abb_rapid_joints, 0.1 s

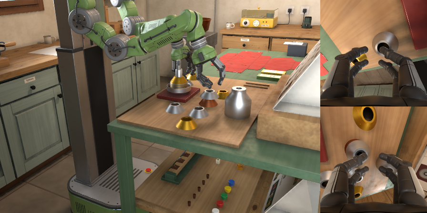R joints -16 2 37 77 141 113 148, 593 -57 111, 39 8 -92, 90 17 40, 26, tips 18 -21 146, 18 21 147, -18 21 147, -18 -21 147. L joints -22 -53 76 79 120 122 -143, 370 163 60, 15 27 -95, -48 -82 -31, 26, tips 19 21 147, 18 -21 146, -18 -21 147, -18 21 147. Torso joints 730. Base. Camera 974 -1160 481, -46 80 -38, 87 49 -3
T_ROB_R: MoveAbsJ [-16.5,1.9,37.3,76.6,140.9,112.7,148.1], vmax, fine, tool0;
T_ROB_R: g_MoveTo 25.9;
T_ROB_R: Set_thumb [18.4,-21.3,146.4];
T_ROB_R: Set_index [18.4,20.5,146.6];
T_ROB_R: Set_middle [-18.4,20.7,146.7];
T_ROB_R: Set_ring [-18.4,-20.6,146.6];
T_ROB_L: MoveAbsJ [-22.3,-53.1,75.8,78.8,119.5,122.3,-143.2], vmax, fine, tool0;
T_ROB_L: g_MoveTo 25.7;
T_ROB_L: Set_thumb [18.7,21.0,147.1];
T_ROB_L: Set_index [18.4,-20.7,146.5];
T_ROB_L: Set_middle [-18.4,-20.6,146.7];
T_ROB_L: Set_ring [-18.4,20.6,146.6];
Set_torso [730.0];
Set_base [0.0,0.0,0.0];

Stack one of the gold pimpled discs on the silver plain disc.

T_ROB_R: MoveAbsJ [-21.6,10.7,33.6,67.9,141.2,112.0,148.9], vmax, fine, tool0;
T_ROB_R: g_MoveTo 25.4;
T_ROB_R: Set_thumb [18.4,-20.7,146.6];
T_ROB_R: Set_index [18.4,20.7,146.5];
T_ROB_R: Set_middle [-18.4,20.9,146.7];
T_ROB_R: Set_ring [-18.4,-20.5,146.8];
T_ROB_L: MoveAbsJ [-22.2,-53.0,75.9,78.8,119.5,122.4,-143.4], vmax, fine, tool0;
T_ROB_L: g_MoveTo 25.9;
T_ROB_L: Set_index [18.4,-21.1,146.5];
T_ROB_L: Set_middle [-18.4,-21.0,146.8];
T_ROB_L: Set_ring [-18.4,21.3,146.4];
